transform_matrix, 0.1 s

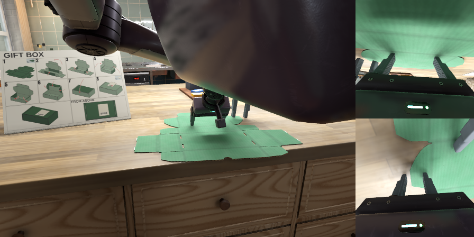R 621 -301 20, 2 9 -100, 22 97 9, 36. L 593 -149 18, 67 -16 -73, 24 97 0, 90. Base. Camera -106 181 268, 91 -29 -30, -31 -95 -2
right matrix: -0.974 0.225 0.023 0.621 0.226 0.970 0.090 -0.301 -0.002 0.093 -0.996 0.020; gripper: 0.036
left matrix: -0.705 0.238 0.668 0.593 0.172 0.971 -0.164 -0.149 -0.687 -0.001 -0.726 0.018; gripper: 0.090
base: 0.000 0.000 0.000

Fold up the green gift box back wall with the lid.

right matrix: -0.974 0.224 0.030 0.619 0.226 0.970 0.094 -0.299 -0.008 0.099 -0.995 0.015
left matrix: -0.720 0.243 0.650 0.590 0.181 0.970 -0.161 -0.146 -0.670 0.002 -0.743 0.007
